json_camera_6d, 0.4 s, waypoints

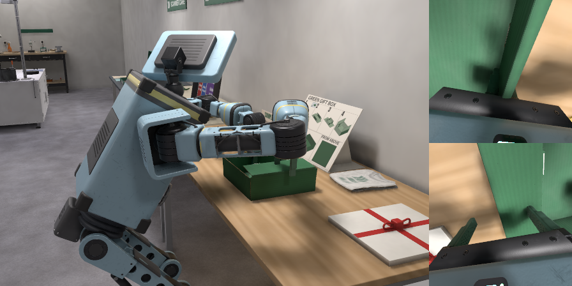R 253 86 1489, 1 95 31, -30 -29 91, 110. L 165 110 1763, 1 96 28, -33 -27 91, 9. Base. Camera 1404, -1 -96 -27
{"right": {"position": [0.253, 0.086, 1.489], "rotation": [-0.953, 0.100, -0.287, -0.304, -0.294, 0.906], "gripper": 0.110}, "left": {"position": [0.165, 0.110, 1.763], "rotation": [-0.944, 0.100, -0.315, -0.330, -0.267, 0.905], "gripper": 0.009}, "base": [0.000, 0.000, 0.000]}

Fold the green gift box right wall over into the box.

{"right": {"position": [0.251, 0.091, 1.499], "rotation": [-0.952, 0.099, -0.288, -0.305, -0.295, 0.906], "gripper": 0.110}, "left": {"position": [0.164, 0.119, 1.766], "rotation": [-0.944, 0.098, -0.315, -0.329, -0.306, 0.893], "gripper": 0.001}, "base": [0.000, 0.000, 0.000]}
